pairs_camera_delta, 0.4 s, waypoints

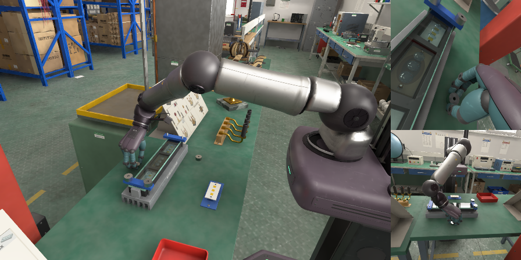R -217 125 861, -4 87 50, -45 43 -79, 17, tips 15 30 124, 24 61 126, 6 62 125, -10 43 56, -22 42 51. Base. Camera 1376, 4 -87 -49

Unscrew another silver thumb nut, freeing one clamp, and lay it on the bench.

position x=+0 y=+1 z=+1 rotation rx=+0.0 ry=-0.1 rz=+0.0 grip=+10 thumb thumb_x=+0 thumb_y=-7 thumb_z=+0 index index_x=+0 index_y=+9 index_z=+0 middle middle_x=+0 middle_y=+8 middle_z=+0 ring ring_x=+0 ring_y=+0 ring_z=+1 little little_x=+1 little_y=+0 little_z=+0 | base forward=+0 left=+0 turn_left=+0.0
